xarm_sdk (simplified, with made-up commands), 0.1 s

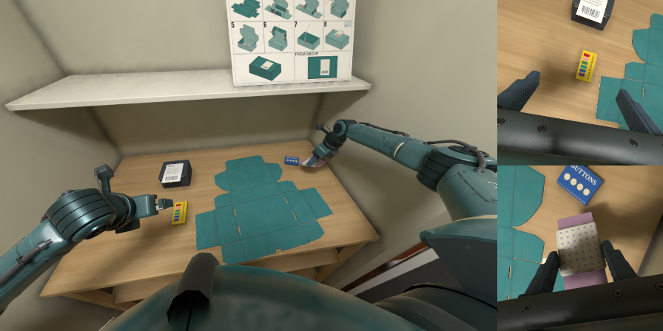R 590 -444 107, 29 14 -95, 41 -91 -1, 61. L 421 192 212, 59 1 -81, 1 -100 0, 110. Base. Head -14 43. Camera 110 -20 607, 71 -17 -68, -24 -97 0
right.set_servo_cartesian([589.7, -444.5, 106.6, -179.7, -18.4, 24.4])
right.set_gripper_position(473)
left.set_servo_cartesian([421.3, 191.5, 212.3, -179.7, -35.9, 0.1])
left.set_gripper_position(850)
base.move(0.0, 0.0, 0.0)
head.move(-13.7, 43.0)

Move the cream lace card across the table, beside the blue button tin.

right.set_servo_cartesian([589.0, -452.4, 104.5, -179.5, -19.4, 25.1])
right.set_gripper_position(456)
left.set_servo_cartesian([421.2, 191.8, 212.3, -179.7, -35.8, 0.1])
